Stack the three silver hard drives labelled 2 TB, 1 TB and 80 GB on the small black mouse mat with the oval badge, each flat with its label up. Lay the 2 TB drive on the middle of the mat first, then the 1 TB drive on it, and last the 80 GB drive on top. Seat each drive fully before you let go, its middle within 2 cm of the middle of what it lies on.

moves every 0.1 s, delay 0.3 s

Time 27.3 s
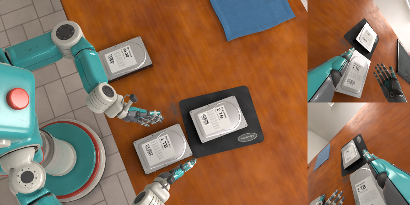C576 R510717272498517599580559492020t537568549i517595564m503601568r488596564l474581557e452710211 L495716284559514421454425453019t536431549i518405564m503399568r488403563l474419556e439708347

R496499499500499500500 L496500498500500501500
hold
hold
L499499500
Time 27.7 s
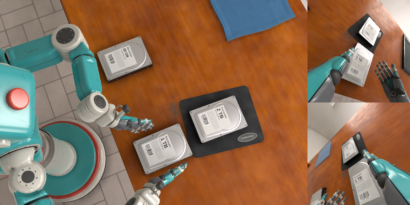C576 R505717270496516599581559493020t537568549i517595564m503601568r488596564l474581557e446708207 L491716280559520421459424450019t536431549i518405564m503399568r488403563l474419556e440705344

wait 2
R498509500 L499509501
R498519500 L499519501
R498522501 L499522500
R497519503 L499520499
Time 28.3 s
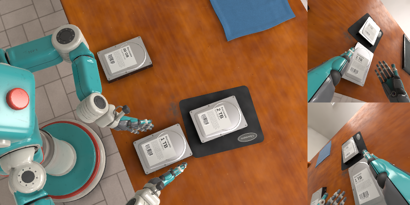C576 R505717270496516599581559494020t537568549i517595564m503601568r488596564l474581557e446708207 L491716280558520421459424450019t536431549i518405564m503399568r488403563l474419556e440705343

R496513505 L500514496
R495507506 L501507494
R493503506 L504502495
R491500505 L506500496
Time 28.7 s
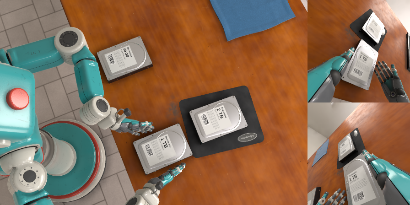C576 R505726270496516599581559494020t537568549i517595564m503601568r488596564l474581557e446709207 L491724280559520421459424450019t536431549i518405564m503399568r488403563l474419556e440710344

R490499505 L507499496
R490499506m499498502r499498502l500499501 L507499496r500501501l500502502
R492498506m498497503 L506498496l501502502
R494495505m498497505r498496505l499498503 L504495496m501504505l501502502
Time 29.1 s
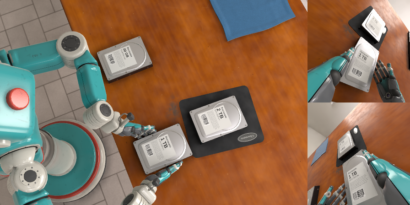C576 R502728272496516599581558493021t537568549i517595564m504603565r489597562l474582555e445709207 L493726278559520422459424450021t536431549i517405563m503397565r488402562l474419556e441711341

R496489504m498495507r498495507l498496505 L502489496i501503503r500503504e501492497
R497483504m498493509r498493509 L499482497i501503504m502505506l501502503e501489497
R497480504m499493510r499492510l499494507 L498480497r501504505l502503504
R497482504m499492510r500492510l500494507 L498482498i501504504m502506507r501505506l502504505
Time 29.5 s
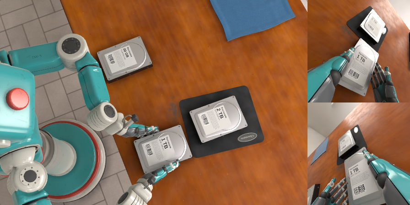C576 R500727273497518598581558492023t537568549i517595564m503607559r489601557l474585551e444708206 L496726277559522422460424448022t536431549i517403561m502395563r488400559l473416552e442710339

R498487504m500491511r500492511l500494507 L499487498i501503504m503506507l502505506
R498492504m500491511r500491511 L499492497i501503504r501507508
Rm500490511l500494507 Li501505505m503506507l502505506
Rm500490512r501489512 Lm502507508r502507508l502505506
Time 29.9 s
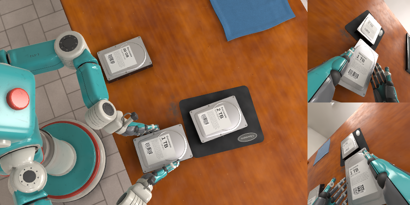C576 R500720273497518598581558492022t537568549i517595564m502606560r487600558l473584552e444707206 L495719277559522422460424448022t536431549i517403562m502395563r487401559l473416552e442705339

Rm501490512r501489512l501494507 Lm502507508r502507508l502505507
Rm501489512r501489512 Lm502507508r502508509
R497497507m500487513r501488512l501493507 L501497497m502508509
R505492510m500486513r500487512l500493508 L507491502496502495500r501508509l502507507
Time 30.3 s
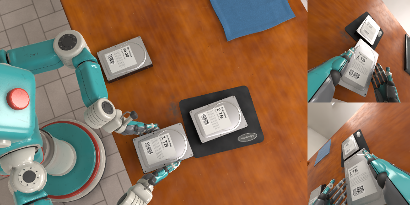C576 R501719272497518598581558492022t537568549i517595564m502605563r487599560l473583554e444707206 L495718277559522423461424448021t536431549i518404562m503396564r488402560l473417553e442704339

R515487515502500502500r500487512l500492508 L515485508494503492500m501509510l502507507
R525488521502501502500m499487512r500487512e532510522 L524486515492503490500m501510510r502509509l502507507
R532490526502501501500r499488511e537506530 L530489520490503488500i501505505m502510510r502509510
R536494528502501501500m498488511r499488511e536507535 L534493523489502487500i500505505m502510510r502509510
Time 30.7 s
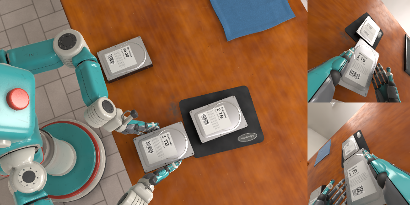C576 R502718273497518598581557491021t537568549i517595564m504603565r489597562l474582556e446708207 L496717279560521423460425448021t536431549i518405563m503397565r488402561l473418555e442704340

R537497528503501501500e534506539 L535496524489502486500m502511510r502509510l502506506
R537499528503502501500l499494505 L536498524488502486500i499499500r503510510
R536498528r498489510 L535498523488502487500i499497497m502510510r503511511
R530500526502501502500m497489509 L530500519489502488500i499496496m502510510r503511510l501505505
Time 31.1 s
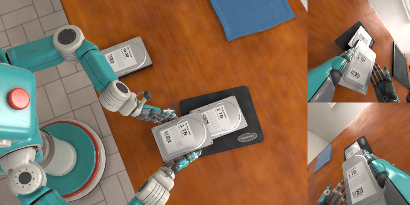C576 R517714280501519598581557488020t537568549i517595564m504601568r489595565l474580557e459710217 L508713288560506420449426456018t536431549i519409567m502398566r488403562l474419556e440707344

R525502523502501502500m497490509r498489509l499495505 L525501516490501489500i499497496
R519505520r498490509 L518502512492500491500i500498498m500509508l500504504
R510509516503500501500l499495504 L511507506494500493500m500507506
R503511512m497490509r498490509l500495504 L503510500495501495500m499506505l499503503
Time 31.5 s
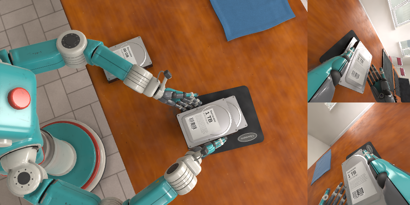C576 R534714289504519598581557486020t537568549i517595564m504600568r489595565l474580557e469711234 L523713299559487420438429466018t536431549i518408566m504400569r489404564l475420558e441711341

R497510509 L496510496m499505504r500508507
R494506507 L493505495m499504504l498503503
R494503504l500496504 L491501496497502497500m498504503r499508507
R495501502 L491498498m498505504e498504507
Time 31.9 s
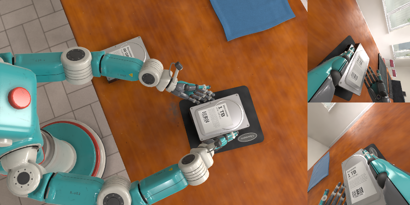C576 R542718293506518598581557485020t537568549i517595564m503601567r488596564l473580557e473710246 L531717305559478422434432469017t536431549i518406564m505402571r490406566l475420558e444713330

R495500501 L491498500e497503509
R495499499r499490508l500498502 L491497502r499507507l498502502
R496499498r499492506 L491497502m499503502l498501501
R496499497m499495504r500494504l501501499 L491497503m499500500r499505505l498500500
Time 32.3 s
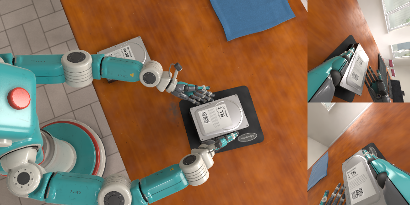C576 R542721293506518598581557485019t537568549i517595564m503600569r488594566l473579558e473711246 L531719306558477422433432470017t536431549i518406564m504403572r490406566l475421559e444714330

R496498496r500497502l501503497 L491497504l500499498
R496498494m500498501r501497503l500504496 L490496506m500496496r500503502l501497497
R495497491m501503497r501504497 L489496508m501495495r500501500e496498516
R495498490m501507494r501507494 L488497508r500496496
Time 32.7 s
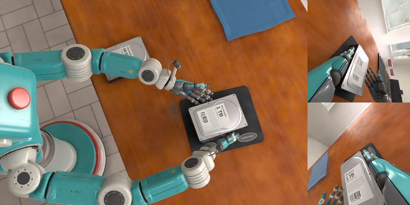C576 R542721292505517598580558486016t537568549i517595564m501594574r487589571l473577560e473711247 L530719307557476422432433471016t536431549i518406564m502406574r488409570l473423560e443715334

R495498492m501508493r501506495 L490499505r500494495l500498498
Rr500505495 L493499502m500498499r500494494l500498498
Rr500503497 L495498501r500496495
R496499500
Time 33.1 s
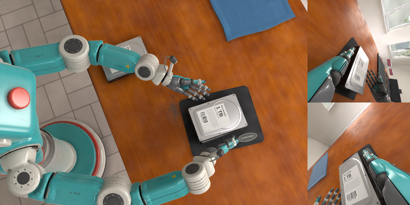C576 R542720288505516599580558487017t537568549i517595564m502596573r488590570l474581556e472711245 L527718310557475422431433472018t537431549i518406564m503401569r488411571l474420558e441714341

Lm500500499
Lr500499500
hold
Lm500501500
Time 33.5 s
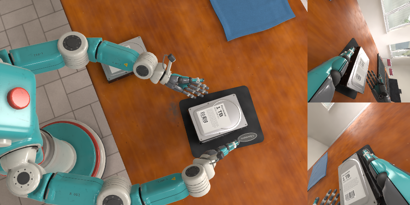C576 R542720287505516599580559487020t537568549i517595564m502601568r488595565l474581556e472711244 L527718311557475422431433472019t536431549i518406564m503399567r488406565l474418556e441714343

hold
Lm500501500e500506497
Lm500497496
Le500508496
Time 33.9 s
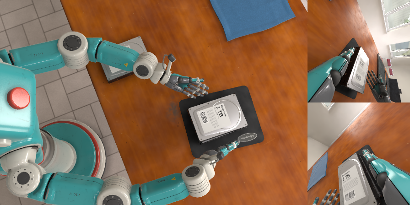C576 R542720287505516599580559487020t537568549i517595564m502601568r488596564l474581556e472711244 L527718311557475422431433472018t536431549i518406564m503400570r488404564l474418556e441714343

hold
hold
hold
R489489498 L489488497m500501500
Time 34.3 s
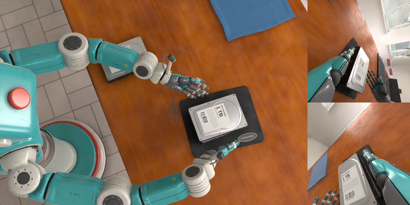C576 R542720287505516599580559487020t537568549i517595564m502601568r488596564l474581556e472711244 L527718311557475421431433472018t536431549i518406564m503402571r488404565l474418556e441716342

R482480497 L481478496m500498497
R473476502 L472474499501500501500e487472529
R466478510 L465477506502500503500
R461485523500499500500 L460485515503499505500
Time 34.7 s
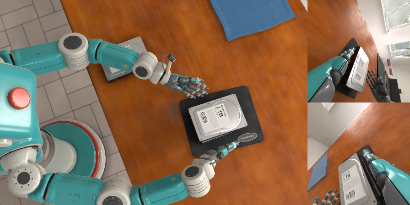C576 R541719287505516599580559487020t537568549i517595564m502601568r488596564l474581556e472711242 L526716311557475422431433472018t536431549i518406564m503401570r488404565l474418556e440715344

R458493533500498501500 L457493523505499507500
R456497538500497501500 L457497527506500507500m500501500
R456499538 L457499527506500507500m500498497
R457502538500498500500 L458502527506500508500
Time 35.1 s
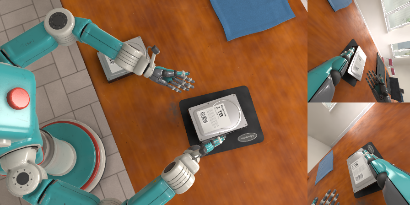C576 R529710291505516599580558487020t537568549i517595564m502601568r488596564l473581556e468710231 L513708314558480421434431469018t536431549i518406564m503401570r488404565l474418556e432705358

R458505538500498501500 L459505527506500508500e464494521
R458506538500498501500 L459507527505501507500
R457507538501498501500 L459508527505501507500
R458508537500498501500 L459508527506500507500m500501500
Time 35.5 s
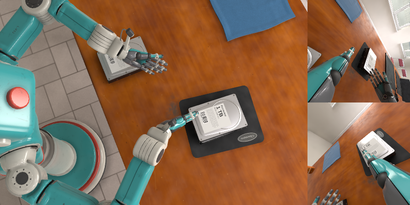C576 R511710307502517599580559489020t537568549i517595564m502601568r488596564l473581556e468709231 L496707325560493421442428462018t536431549i518406564m503401570r488404565l474418556e417702371

R459507537500498501500 L460508526506500507500m500498497
R460507536 L461508526506500507500
R462506533500498500500 L464507524506500507500
R470505525e503501528 L472505518504500506500
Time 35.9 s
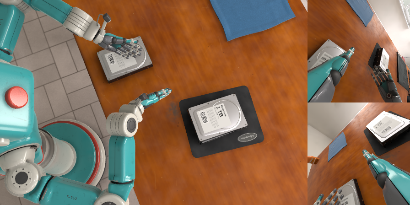C576 R493714323498517599580560491020t537568549i517595564m502601568r488596564l473581556e471710240 L479711338560506421450425457018t536431549i518406564m503401570r488404565l474418556e399701378

R480503516 L481503511503501504500
R489501508 L490502505m500501500
R494500503 L495500502
L497500500
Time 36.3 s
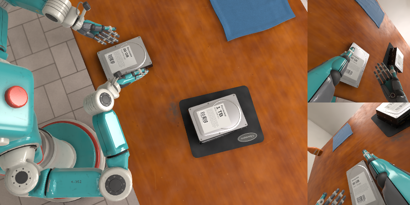C576 R478716337496517598580560493020t537568549i517595564m502601568r488596564l473581556e473712254 L464715348560518422458424451018t536431549i518406564m503401570r488404565l474418556e384704379

Lm500496495
hold
Lm500496495
hold
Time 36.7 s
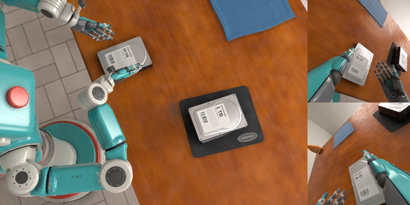C576 R475717339496517598580560493020t537568549i517595564m502601568r488596564l473581556e473712258 L461715350559520421458424450017t536431549i518406564m503403572r488404565l474418556e381705378

Lm500501500
L500499498m500498497
R500499498
L500499498
hold
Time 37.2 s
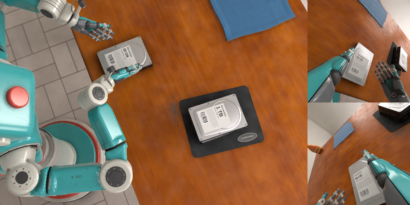C576 R475717339496517598580560493020t537568549i517595564m502601568r488596564l473581556e473712258 L461715350559520421458424450018t536431549i518406564m503401571r488404565l474418556e381705378

hold
R501509498501499501500 L501509498
R503519498 L502518497501499501500m500501500
R502522499500499500500 L502521497m500498497
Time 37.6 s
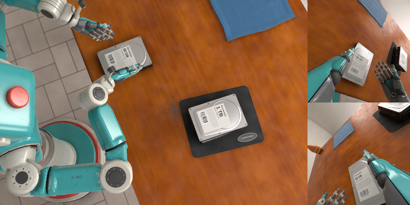C576 R475717339496517598580560493020t537568549i517595564m502601568r488596564l473581556e473712257 L461715350559520421458424450018t536431549i518406564m503401570r488404565l474418556e381705378

R500520500 L501520497
R498514502 L501515495
R497508504 L502508493
R494503505 L505502493
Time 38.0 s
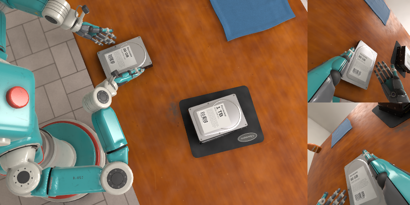C576 R476724339495517598579561494020t537568549i517595564m502601568r488596564l473581556e473716256 L462723349559521422459424449018t536431549i518406564m503402571r488404565l474418556e382706378

R492501504 L507500494e511497502
R491500503 L508500494r501502502e513496501
R491499504 L508499493m501502502r501502502e512496501
R492497504r498497504 L507497493m501503503r501502502
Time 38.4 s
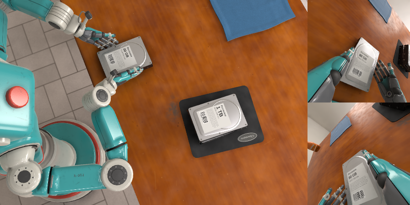C576 R474728341495517598579560494020t537568549i517595564m503602566r489597563l474581556e472719258 L464726347559521422460424449019t536431549i518406564m503398567r488404564l474418556e384707379

R493495503m498496505r498496505l499498503 L505495493m502503503r501503503
R495489503m498493509r497494507 L503489494r501503503
R496482502m499492511r498493509l499496506 L500482495m503504504r502505506
R497480501m499490512r498494508l499494508 L500480495i499502502m503504504l501503503
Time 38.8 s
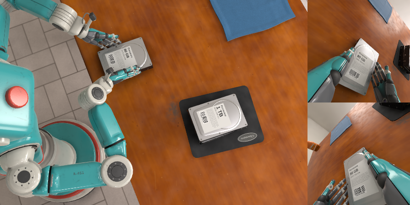C576 R472727342496518598580560492023t537568549i517595563m504607560r489601557l474585551e472719260 L467726346560523423461424448021t536431549i518404562m501396564r487401560l473416553e387705379

R498482501m500490512r499493509l500493508 L500482495m504505504r502506508l501503504
R498487502m500490512r499493509l500493508 L501487495l501504504
R497492502m500492509r499493509 L501492495i499501502r502507508l502505506
Rm501492510r500492509 Lm502507506r503507509l502506507
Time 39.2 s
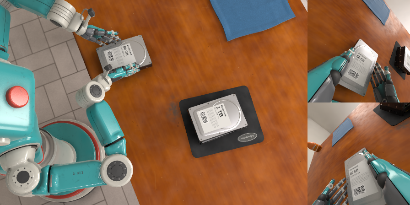C576 R472721342496519598580560492022t537568549i517595563m502606561r488600558l473584552e473715261 L466720346560523423461424447021t536431549i518406564m501396563r487401560l473416552e387704379

R497497502m501491510r500491510l500494507 L501497495i500501501m502506507r503508509l502506507
Rm501490511r500490511l500493507 Li500502502r504509510l502506507
Rm501488512 Lm501506508r504507509l502507507
Rr500489511l499492507 Li500500501r504510511l502507508
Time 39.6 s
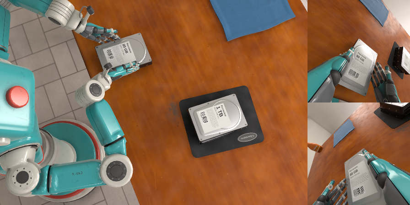C576 R472719342496518598580560492022t537568549i517595563m502605563r488599560l473583554e473713261 L466717346560523423461424447021t536431549i517405564m504396562r487401559l473417553e387703379

R497498501m500488512r500489511l499493507 L503498493m501507508
R505495496r500488511l499494506 L510495488496502496500i501500500m501507508r503509510
R514493490502500501500m500488511r500488511 L519492483495502494500m501507509r504510510l503507507
R522491485l499493507 L526490478494502493500m501508509r504510511
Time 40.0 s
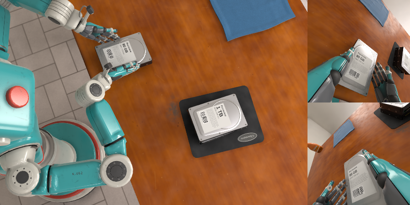C576 R473719342496519598580559492021t537568549i517595563m503603565r488597562l474582555e473713261 L466717347560523423462424447020t536431549i517406565m503396563r488401561l473418554e387703379

R526489482503500502500m500488511r499488511l499493507 L529489475493503492500m501508509r504511511l503506506
R528488481m499488511l498492507 L531488475493503492500i500500499m501508509r504512511l503505506
R528488481503500501500r499488511l498493507 L531488475493502492500m501508509
R528488481m499488511r499488511 L531488474492502492500m501509509r503513512
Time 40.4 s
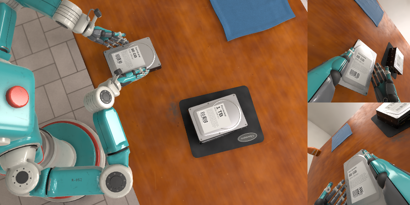C576 R479717337497519598580559490020t537568549i517595563m503602566r489597563l474581556e473712255 L472715343560518422458424450020t536431549i518406565m503397564r488402561l473418555e394702378

R528488480503500501500r499488511 L531487474492502491500r503512511l502506507e534497487
R528489481l499494506 L531487474492502491500i500500501m500509509l502507507e533497485
R528489481503500501500l499495505 L530488474492502492500r503512511
R528489481l499494505 L531489474492502492500i499500500r503513512l501507507
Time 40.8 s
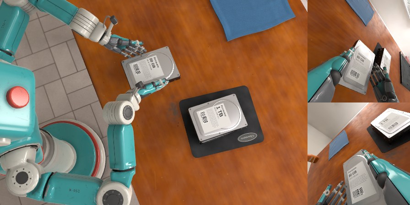C576 R495712326499519598580559489020t537568549i517595563m503601567r489596564l474581557e472710245 L486710334560507420451425457020t536431549i518406564m504398566r489403562l475419556e406701376

R529490481503500502500 L532490474492502492500m500508508l500506505
R530493480502500502500m498488510 L532493473492501491500i500500499m500508508r502513512
R531496479502501501500 L533496472491501491500l500505505
R532497479 L534497471491502491500m500506506l500504504
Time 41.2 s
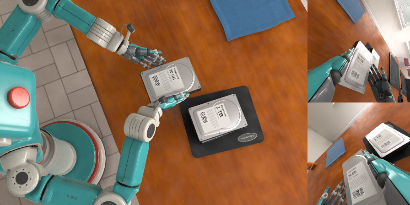C576 R509709316501519598580559488020t537568549i517595563m504601567r489596564l473581557e471709239 L499706326560496420444426463019t536431549i518406564m504399568r489404564l475420558e418699370

R532498479503500501500r498488510 L534498471491502492500i500500501r501511509
R531499480503500501500m498488510 L532498472491501492500i500499500l499503503
R529500482m498489510 L530499473491501492500r500511509
R525502484503500501500l500495504 L527502475492501492500m499503503r500510508l499503502
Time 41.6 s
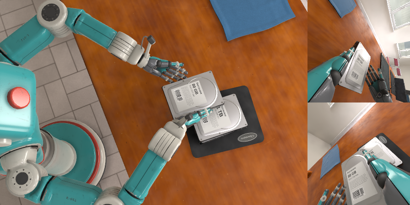C576 R524708305504519598579559486020t537568549i517595563m504601568r489595565l473580557e471708238 L514705317559484421438428469018t536431549i518406564m503401570r490406566l475421559e430702360

R520505488 L521506478493500493500m499502502r499509508l498502502
R511508494502500502500m498489510l501495504 L511509483494501495500i500501500l498502501
R501509501 L501510488495501497500m500501501r498508507
R496508504r499489509 L495509492m500501500r498508507l498502501
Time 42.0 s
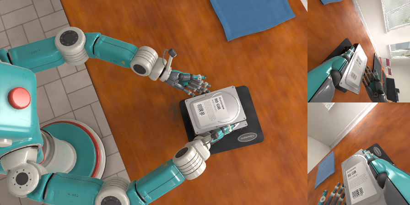C576 R539709295505518598579559484020t537568549i517595563m503601568r488595565l473580557e472707244 L528706309557473422432431474018t536431549i518405564m503402571r490407567l475421559e441708343

R494506505 L493506494m500501500l498502501
R493503504m498490509l501496504 L492501496i500500501r498508507l498502500
R494500502 L492499498m500501501r498507506l498502500
R495500501r498490509l500496504 L492499500i500500501m500499499r497506506l497501499e499501506
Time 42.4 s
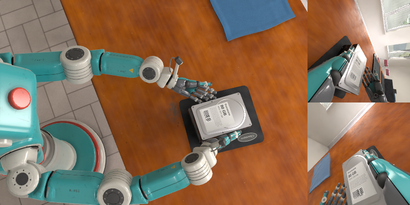C576 R542714293506519598579559483020t537568549i517595563m503600568r488595565l473579557e473707249 L531711306557470424431432475017t536431549i518406564m503402571r489406566l474420558e444711331

R495499500l500497503 L491498502m500497498r497506505l497500498
R495499498r498493506l500498502 L491498503i500500499m500497497l497499496
R496498497m497493505r498493506 L492497503i500499498m500498497r497503503l498498495
R496498496m498495504r499495504l500504497 L492497504r498502501l500498497
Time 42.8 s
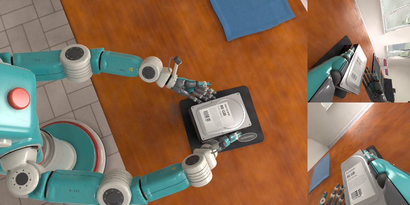C576 R542714292506518598579560484018t537568549i517595563m504598571r489592568l474577560e473707249 L530712307557469424431432476017t536431549i518405564m503402571r490408568l474422560e443712332

R495498495m498498502l500504496 L492497506i500499498m500499499r498501501l501499499
R494498492m499500500r500499500l499504496 L490497508r500500499l502499501
R494498490m501506495r501505496 L488497509r501495495
R494498492m502507493r501508493 L489497506r502495495l501499500
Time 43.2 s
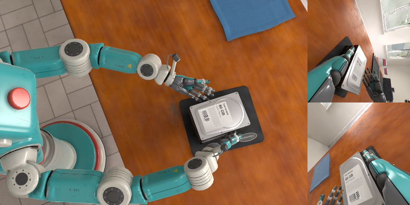C576 R543714290505517598578560485015t537568549i517595563m501592576r487587573l474578560e473706250 L529712309556468424430432477019t536431549i518406565m503400567r487410570l472420556e443712336

R495498495m502507494r501507494 L492498503
Rm502505495r501505495 Lr501498498
Rr500503496
hold
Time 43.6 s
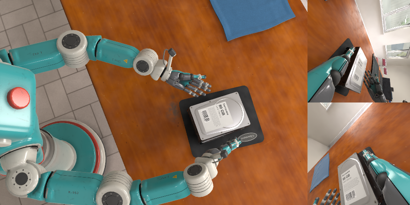C576 R542714287505517598578561486018t537568549i517595563m502597572r488591569l473581557e473707247 L527711312556467424430432477019t536431549i517407566m503399567r488406566l474419556e441712343

Rm500501499
Rr500501500
Rr500500501
R492494499m500500499r500500501 L493493499
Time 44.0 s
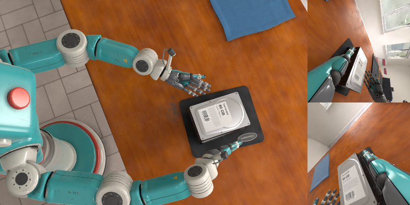C576 R543714287505517598578561486020t537568549i517595563m503601568r488595564l473581557e473707247 L527711312556467424430432478019t536431549i517406566m503399567r488405565l474419556e441712343

R487486497m500499500 L487485497
R481478494 L480476494
R476472491r500501498 L474471493
R471473485 L467473495500501500500
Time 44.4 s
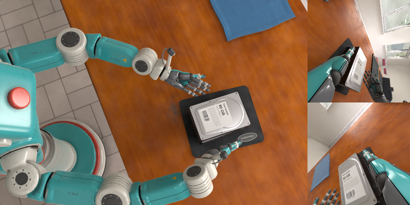C576 R542713286505517598578561486020t537568549i517595563m503601567r488595565l473581557e473707246 L526710312556467424430432478019t536431549i517406566m503399567r488405565l474419556e440711344

R468480477 L459480499e476450511
R471488477r500501499 L461489502500500500500
R479494483r500501499 L470496503
R487499490 L481499502500500500500
